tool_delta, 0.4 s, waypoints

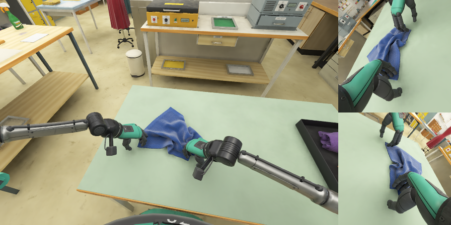R 94 563 236, 5 100 -6, -64 8 77, 40, tips 15 20 124, 21 74 125, 4 74 125, -12 75 122, -28 77 109. L -150 564 303, -7 100 -3, -88 -7 -47, 40, tips 15 -19 124, 21 -74 125, 4 -75 125, -12 -75 122, -28 -76 109. Base. Head 9 46. Camera 1383, -1 75 66, 100 1 0

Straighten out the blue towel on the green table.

R481472506502500489499t500500500i500500500m500500499r500500500l500500500 L511511504499500505500t500500500i500501500m500499501r500500501l500500500 B500500500 E497502
